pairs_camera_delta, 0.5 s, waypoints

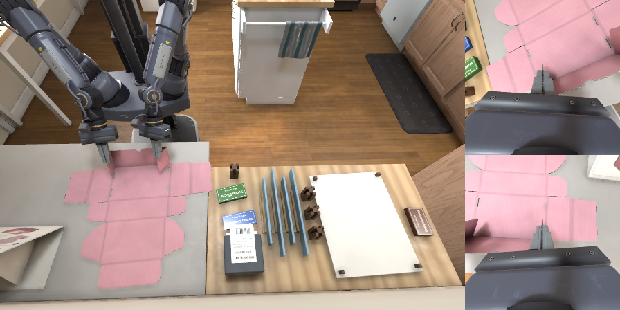R -467 17 852, 6 92 39, -97 14 -19, 2. L -284 0 870, -2 92 40, -91 -18 38, 2. Base. Camera 839, 2 -51 -86

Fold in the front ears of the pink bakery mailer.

R: position x=+37 y=-16 z=+28 rotation rx=-1.4 ry=-45.1 rz=-26.7 grip=-2 | L: position x=-28 y=-13 z=+25 rotation rx=+1.7 ry=+37.0 rz=+22.4 grip=-1 | base forward=+0 left=+0 turn_left=+0.0
